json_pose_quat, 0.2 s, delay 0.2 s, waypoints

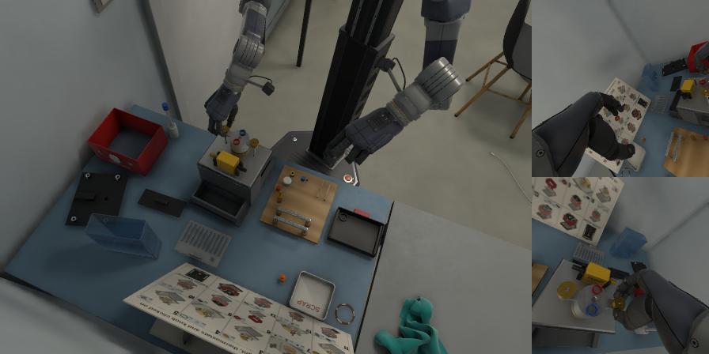R 495 -80 223, 0 0 -100, 100 -2 0, 16, tips 11 32 123, 24 62 125, 6 65 125, -10 41 57, -22 42 51. L 457 271 413, 25 -9 -97, -91 33 -26, 64, tips 15 -7 125, 24 -86 126, 7 -86 126, -10 -41 66, -21 -39 59. Base. Camera 898 404 1068, -38 -30 -88, -67 74 4
{"right": {"position": [0.495, -0.080, 0.223], "rotation": [0.002, -0.714, -0.700, -0.001], "gripper": 0.016, "thumb": [0.011, 0.032, 0.123], "index": [0.024, 0.062, 0.125], "middle": [0.006, 0.065, 0.125], "ring": [-0.010, 0.041, 0.057], "little": [-0.022, 0.042, 0.051]}, "left": {"position": [0.457, 0.271, 0.413], "rotation": [0.077, -0.569, 0.812, -0.107], "gripper": 0.064, "thumb": [0.015, -0.007, 0.125], "index": [0.024, -0.086, 0.126], "middle": [0.007, -0.086, 0.126], "ring": [-0.010, -0.041, 0.066], "little": [-0.021, -0.039, 0.059]}, "base": [0.000, 0.000, 0.000]}

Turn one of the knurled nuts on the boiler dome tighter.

{"right": {"position": [0.497, -0.079, 0.223], "rotation": [0.002, -0.821, -0.571, -0.001], "gripper": 0.001, "thumb": [0.021, 0.058, 0.113], "index": [0.021, 0.050, 0.121], "middle": [0.005, 0.050, 0.119], "ring": [-0.011, 0.043, 0.055]}, "left": {"position": [0.457, 0.271, 0.414], "rotation": [0.075, -0.572, 0.810, -0.106], "gripper": 0.065, "thumb": [0.015, -0.006, 0.125], "middle": [0.007, -0.087, 0.126], "ring": [-0.010, -0.040, 0.065]}, "base": [0.000, 0.000, -0.001]}
